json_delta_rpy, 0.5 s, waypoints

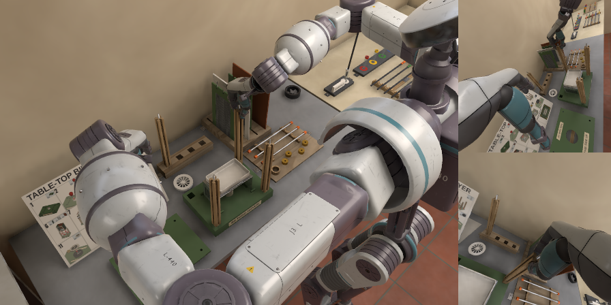R 549 76 303, 1 -1 -100, 100 -9 1, 6, tips 22 39 153, 24 77 155, 9 56 79. L 458 519 427, 0 0 -100, -71 71 0, 119, tips 22 14 152, 30 -130 154, 6 -130 154. Base. Camera -192 769 1241, 50 -43 -75, -66 -75 0

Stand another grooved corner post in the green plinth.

{"right": {"position": {"x": 1.3, "y": -0.6, "z": -3.1}, "grip": 0.00, "thumb": {"thumb_x": 2.3, "thumb_y": 18.8, "thumb_z": -5.4}, "index": {"index_x": 3.0, "index_y": -18.6, "index_z": -6.2}, "middle": {"middle_x": 0.0, "middle_y": -0.8, "middle_z": 0.0}}, "left": {"position": {"x": 0.1, "y": -0.1, "z": 0.6}}, "base": {"forward": -0.1, "left": 0.4, "turn_left": 0.0}}
